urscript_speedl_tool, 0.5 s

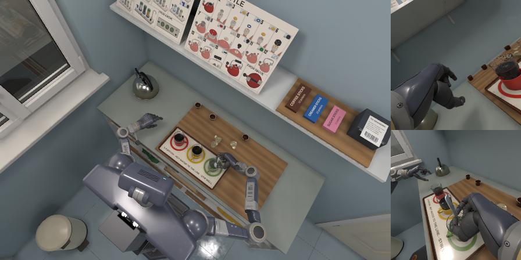R 201 1381 435, -75 66 -6, -10 -2 99, 0, tips 18 35 106, 19 57 108, 6 45 63, -10 43 56, -22 42 51. L -161 1395 700, 59 71 38, -60 71 -38, 32, tips 15 -14 125, 15 -79 126, 6 -44 74, -10 -40 66, -22 -39 60. Base. Camera 2347, 5 91 42, 100 -5 0

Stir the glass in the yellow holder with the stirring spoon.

speedl(in_tool([0.022, 0.008, 0.025, 0.00, 0.00, 0.00]), a=5) # right
rq_move(255) # right
set_thumb([0.000, 0.000, 0.000]) # right
set_index([0.000, 0.000, 0.000]) # right
set_middle([0.000, 0.000, 0.000]) # right
set_ring([0.000, 0.000, 0.000]) # right
set_little([0.000, 0.000, 0.000]) # right
speedl(in_tool([-0.001, 0.000, 0.000, 0.00, 0.00, 0.00]), a=5) # left
rq_move(170) # left
set_thumb([0.000, 0.000, 0.000]) # left
set_index([0.000, 0.000, 0.000]) # left
set_middle([0.000, 0.000, 0.000]) # left
set_ring([0.000, 0.000, 0.000]) # left
set_little([0.000, 0.000, 0.000]) # left
set_base([0.000, 0.000, 0.000])
